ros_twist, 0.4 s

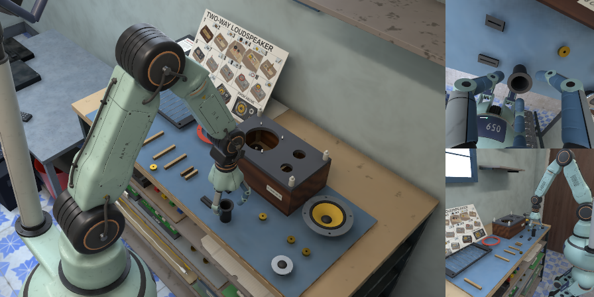R 352 -33 87, 0 0 -100, -18 -98 0, 61, tips 0 -38 146, 33 19 147, -34 19 146. Base. Camera -233 -644 1115, 49 52 -70, 73 -68 0

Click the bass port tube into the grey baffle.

twist: {linear: {x: 0.000, y: 0.000, z: -0.019}, angular: {x: 0.00, y: 0.00, z: 0.00}}
gripper: {position: 0.061}
thumb: {thumb_x: 0.000, thumb_y: 0.000, thumb_z: 0.000}
index: {index_x: 0.000, index_y: 0.000, index_z: 0.000}
middle: {middle_x: 0.000, middle_y: 0.000, middle_z: 0.000}
cmd_vel: {linear: {x: 0.000, y: 0.000}, angular: {z: 0.000}}
